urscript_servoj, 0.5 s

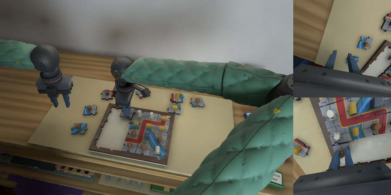R joints 112 37 -112 118 -79 75 -17, 655 -84 49, 0 0 -100, -100 -6 0, 16. L joints 109 50 -101 130 -79 84 -86, 577 150 95, 0 -1 -100, 27 -96 1, 34. Torso joints 503. Camera 77 -316 733, 69 18 -70, 27 -96 2
servoj([1.9548, 0.6533, -1.9591, 2.0682, -1.3827, 1.3030, -0.3018]) # right
rq_move(219) # right
servoj([1.8989, 0.8646, -1.7698, 2.2629, -1.3819, 1.4714, -1.4966]) # left
rq_move(176) # left
set_torso([0.503])

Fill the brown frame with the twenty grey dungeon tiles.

servoj([1.9466, 0.6528, -1.9593, 2.0635, -1.3841, 1.3001, -0.3036]) # right
rq_move(255) # right
